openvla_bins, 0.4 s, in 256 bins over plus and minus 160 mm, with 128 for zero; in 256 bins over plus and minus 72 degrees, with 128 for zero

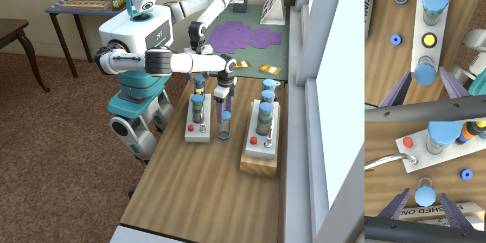R 187 -31 1248, 7 74 66, 51 -60 62, 80. L 86 -219 1420, 7 75 66, -98 17 -8, 74. Base. Camera 946, -7 -75 -66

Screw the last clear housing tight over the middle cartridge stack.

128 134 133 127 128 128 81 128 128 128 128 128 128 148 128 128 128
